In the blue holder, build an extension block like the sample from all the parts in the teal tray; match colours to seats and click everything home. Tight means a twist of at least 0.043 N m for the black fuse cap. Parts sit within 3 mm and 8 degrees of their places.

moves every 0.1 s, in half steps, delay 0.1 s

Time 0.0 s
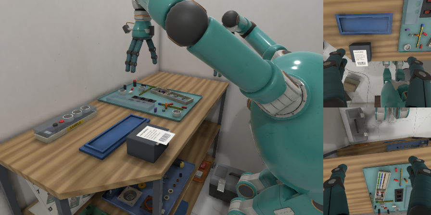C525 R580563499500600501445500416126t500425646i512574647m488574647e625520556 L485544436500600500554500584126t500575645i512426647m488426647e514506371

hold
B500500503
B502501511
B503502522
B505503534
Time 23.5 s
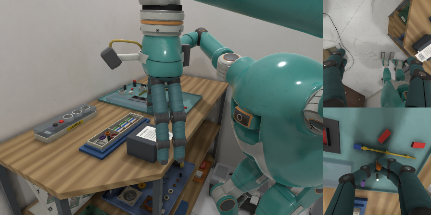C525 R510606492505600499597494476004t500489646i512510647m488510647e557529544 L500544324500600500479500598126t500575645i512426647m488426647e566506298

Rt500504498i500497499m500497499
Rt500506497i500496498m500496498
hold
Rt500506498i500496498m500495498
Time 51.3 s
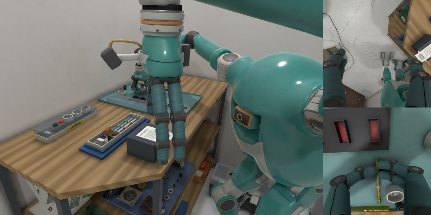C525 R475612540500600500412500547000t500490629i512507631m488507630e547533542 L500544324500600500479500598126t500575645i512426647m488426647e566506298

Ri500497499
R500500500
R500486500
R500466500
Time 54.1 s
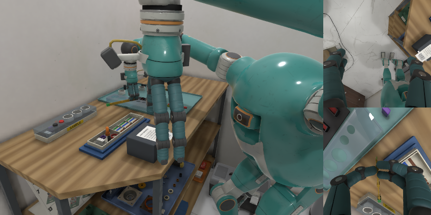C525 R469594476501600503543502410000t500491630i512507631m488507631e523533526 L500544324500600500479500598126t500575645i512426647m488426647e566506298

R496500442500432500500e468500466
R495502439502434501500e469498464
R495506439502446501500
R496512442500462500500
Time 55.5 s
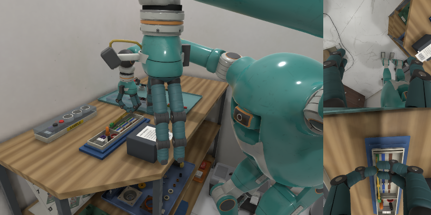C525 R467600456499600504587503452000t500491630i512507631m488507631e511536514 L500544324500600500479500598126t500575645i512426647m488426647e566506298

R500510500
R500512500
R500514500
R500512500
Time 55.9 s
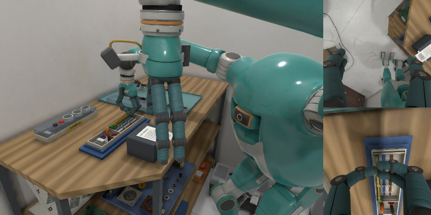C525 R467602456498600504587504451000t500491630i512507631m488507631e511537514 L500544324500600500479500598126t500575645i512426647m488426647e566506298

R500506500
hold
hold
hold
R499500497501500503500
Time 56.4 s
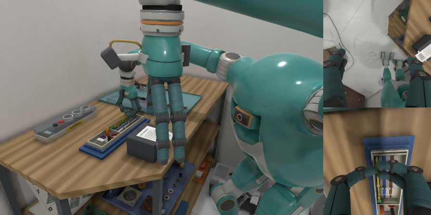C525 R467604456498600505587504451000t500491630i512507631m488507631e511537514 L500544324500600500479500598126t500575645i512426647m488426647e566506298

R499504497
hold
R500504500
R501502498
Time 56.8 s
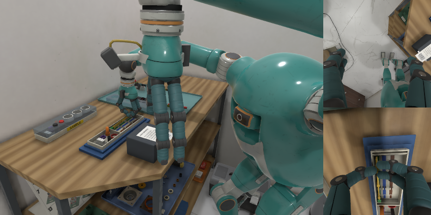C525 R467605456497600505587505451000t500491630i512507631m488507631e511538513 L500544324500600500479500598126t500575645i512426647m488426647e566506298

R501502498
R499502497
R498502499499500502500
R500504500
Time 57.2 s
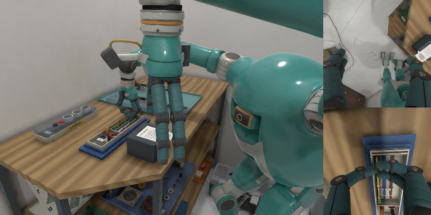C525 R467605456497600505587505451000t500491630i512507631m488507631e511538513 L500544324500600500479500598126t500575645i512426647m488426647e566506298

R500502500497500501500
hold
hold
Rt500506496i500495498m500494497
R500500500t500500499i500499500m500499500
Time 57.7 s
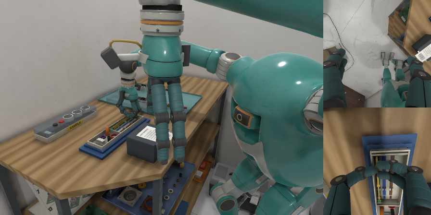C525 R467606456496600504587505451000t500491630i512507631m488507631e511538514 L500544324500600500479500598126t500575645i512426647m488426647e566506298

Rt500498500i500502500m500502500
Rt500497500i500503500m500503500
Rt500496500i500505500m500505500
Rt500495500i500507500m500507500
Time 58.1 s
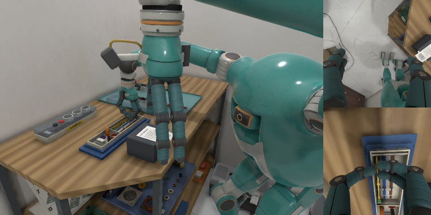C525 R467606456496600504587505451001t500489630i512508631m488508631e511538514 L500544324500600500479500598126t500575645i512426647m488426647e566506298

hold
hold
hold
hold
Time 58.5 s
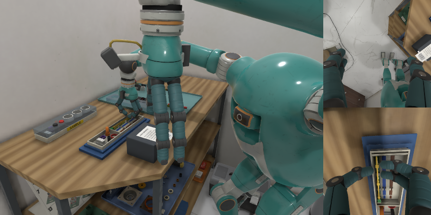C525 R467606456496600504587505451013t500484630i512514631m488514631e511538514 L500544324500600500479500598126t500575645i512426647m488426647e566506298

Rm500500499
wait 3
R502482505m500501500
R505468516500502500500
R513470545500508500500e530478533
R522482572500516500500
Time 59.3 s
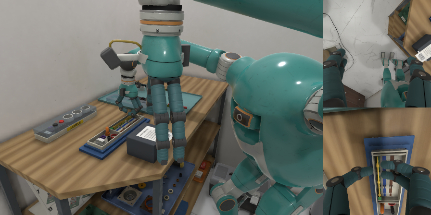C525 R467602457496600504587505451014t500484630i512515631m488515630e512537515 L500544324500600500479500598126t500575645i512426647m488426647e566506298

R529490593500530500500
R531498601498542499500
R532498604498548499500
R532498604499550497500
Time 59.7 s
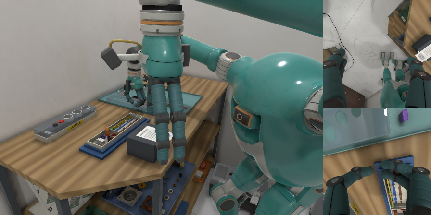C525 R473600476497600504575505434014t500484630i512515631m488515631e525534528 L500544324500600500479500598126t500575645i512426647m488426647e566506298

R531498606499552497500
R531500606498552499500
R532498604500550500500
R534498605500550500500
